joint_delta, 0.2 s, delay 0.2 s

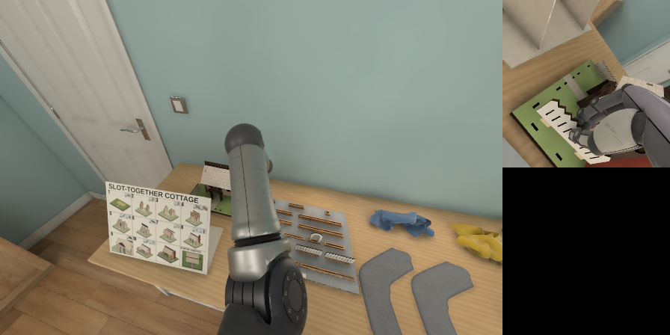R joints -40 127 117 86 -105 57 45, 256 -572 109, 0 1 -100, 100 9 0, 0, tips 13 34 104, 20 46 105, 5 46 105, -8 36 47. Torso joints 829. Base. Head -75 40. Camera 73 -85 711, 20 -74 -64, -96 -27 0

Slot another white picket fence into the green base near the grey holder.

R488467544488529439507500t502513495i499493497m500494497r500500500 E501500
